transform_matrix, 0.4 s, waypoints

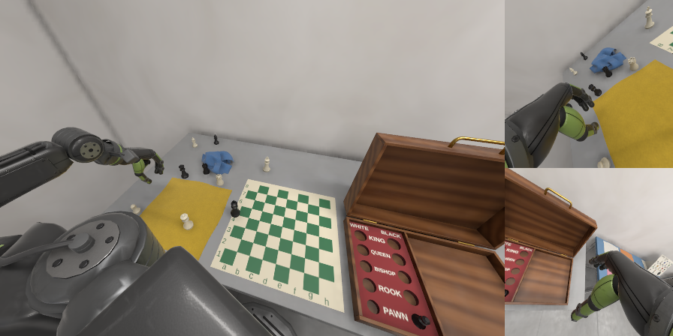R 409 -395 352, 0 0 -100, 100 0 0, 96, tips 15 -12 123, 21 106 124, 4 106 125, -13 107 122, -28 104 102. L 202 562 129, 0 0 -100, -93 -37 0, 31, tips 14 -24 124, 24 -70 125, 6 -70 125, -10 -41 66, -21 -39 59. Base. Head 37 43. Camera 85 50 539, 58 44 -68, 60 -80 0
right matrix: 0.000 1.000 0.001 0.409 1.000 0.000 0.001 -0.395 0.001 0.001 -1.000 0.352; gripper: 0.096; thumb: 0.015 -0.012 0.123; index: 0.021 0.106 0.124; middle: 0.004 0.106 0.125; ring: -0.013 0.107 0.122; little: -0.028 0.104 0.102
left matrix: 0.369 -0.929 0.004 0.202 -0.929 -0.369 -0.001 0.562 0.002 -0.003 -1.000 0.129; gripper: 0.031; thumb: 0.014 -0.024 0.124; index: 0.024 -0.070 0.125; middle: 0.006 -0.070 0.125; ring: -0.010 -0.041 0.066; little: -0.021 -0.039 0.059
base: 0.000 0.000 0.000
head: 0.648 0.752

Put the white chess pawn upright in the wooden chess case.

right matrix: 0.000 1.000 -0.002 0.409 1.000 0.000 0.001 -0.395 0.001 -0.002 -1.000 0.351
left matrix: 0.366 -0.931 0.005 0.104 -0.931 -0.366 -0.001 0.592 0.003 -0.005 -1.000 0.096; thumb: 0.015 -0.024 0.124; middle: 0.006 -0.069 0.125
